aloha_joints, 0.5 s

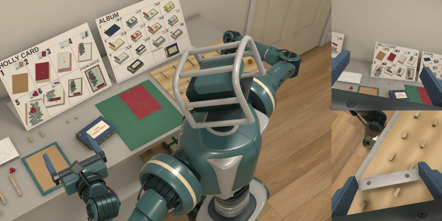R joints -9 75 0 81 -73 96 -126, 306 -483 873, -18 54 -82, 91 41 7, 94. L joints 8 60 78 138 -76 87 18, 272 359 1327, 93 -35 -7, -35 -94 1, 110. Torso joints 413. Base. Camera -358 760 2287, 40 -52 -75, -78 -62 1
[0.138, 1.040, 1.364, 2.411, -1.319, 1.522, 0.307, 1.00, -0.164, 1.313, 0.007, 1.408, -1.267, 1.670, -2.207, 0.86, 0.413, 0.000, 0.000, 0.000]

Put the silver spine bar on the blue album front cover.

[0.138, 1.040, 1.364, 2.411, -1.319, 1.522, 0.307, 1.00, 0.133, 1.144, -0.191, 1.568, -1.322, 1.631, -1.834, 0.76, 0.413, 0.000, 0.000, 0.000]
